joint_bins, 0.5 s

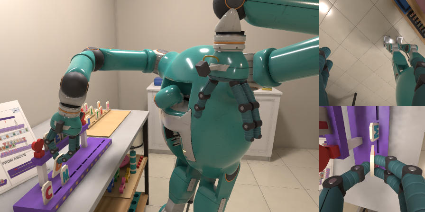R joints 102 27 -85 75 81 -87 -68, 544 -28 152, 23 -21 -95, -71 63 -32, 2, tips 0 -9 146, 12 10 146, -12 9 147. L joints 113 112 -78 131 -60 99 -45, 272 354 325, 0 0 -100, 0 -100 0, 126, tips 0 75 145, 12 -74 147, -12 -74 147. Torso joints 480. Base. Camera 638 656 488, -54 -80 -27, -83 56 0

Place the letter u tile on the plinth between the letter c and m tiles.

114 122 121 120 116 140 128 0 128 128 128 128 128 128 128 128 128 128 128 128 128 128 128 128 255 128 128 128 128 128 128 128 128 128 128 128 128 128
